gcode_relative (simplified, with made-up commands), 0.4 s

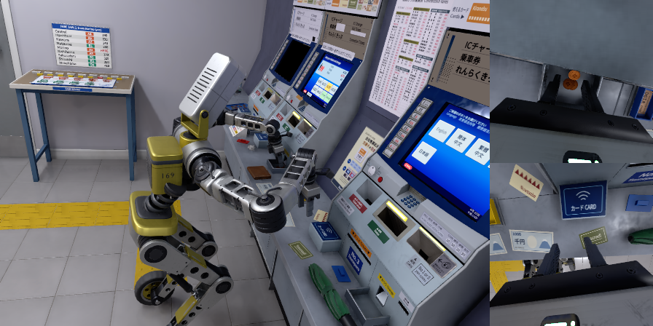R 374 -320 133, 20 0 -98, 0 -100 0, 47. L 554 207 33, 33 -5 -94, -15 -99 0, 40. Base. Camera -252 -1137 778, 37 82 -44, 93 -36 11

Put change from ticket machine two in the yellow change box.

T2 G91 G1 X0.1 Y-0.4 Z-3.5
